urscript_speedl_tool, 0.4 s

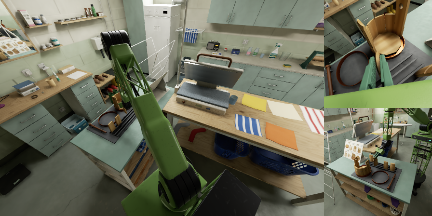R -396 782 871, -51 59 62, 77 0 63, 12. Base. Camera 952, 0 69 72, 100 0 0

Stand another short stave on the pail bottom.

speedl(in_tool([0.044, -0.007, 0.055, 0.72, -0.01, -0.53]), a=5)
rq_move(238)
set_base([0.000, 0.000, 0.000])
